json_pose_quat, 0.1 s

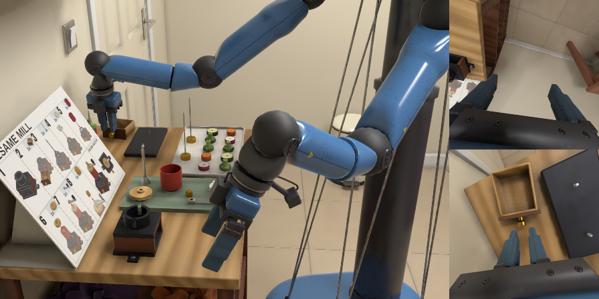R 550 -587 919, -12 -17 -98, -61 79 -6, 20. L 739 262 1048, 41 -22 -88, 55 83 5, 94. Base. Camera 1151 876 1592, -52 -73 -44, -81 59 -1
{"right": {"position": [0.550, -0.587, 0.919], "rotation": [0.084, 0.321, -0.941, 0.061], "gripper": 0.020}, "left": {"position": [0.739, 0.262, 1.048], "rotation": [0.236, 0.284, 0.928, -0.044], "gripper": 0.094}, "base": [0.000, 0.000, 0.000]}

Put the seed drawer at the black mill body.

{"right": {"position": [0.531, -0.602, 0.936], "rotation": [0.128, 0.316, -0.938, 0.061], "gripper": 0.053}}
